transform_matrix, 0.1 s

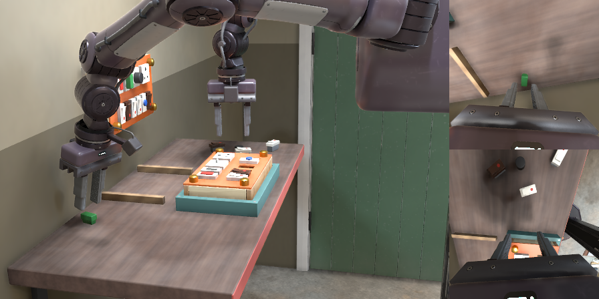R 429 -148 98, 0 0 -100, -98 -19 0, 54. L 619 223 49, 23 -8 -97, 32 95 0, 29. Base. Camera 98 1119 432, 26 -92 -28, -96 -26 -3
right matrix: 0.190 -0.982 -0.002 0.429 -0.982 -0.190 -0.001 -0.148 0.001 0.003 -1.000 0.098; gripper: 0.054
left matrix: -0.920 0.319 0.226 0.619 0.310 0.948 -0.076 0.223 -0.239 0.000 -0.971 0.049; gripper: 0.029
base: 0.000 0.000 0.000

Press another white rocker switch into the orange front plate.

right matrix: 0.300 -0.954 -0.003 0.430 -0.954 -0.300 -0.001 -0.200 0.000 0.003 -1.000 0.083
left matrix: -0.920 0.319 0.226 0.618 0.310 0.948 -0.076 0.223 -0.239 0.000 -0.971 0.049
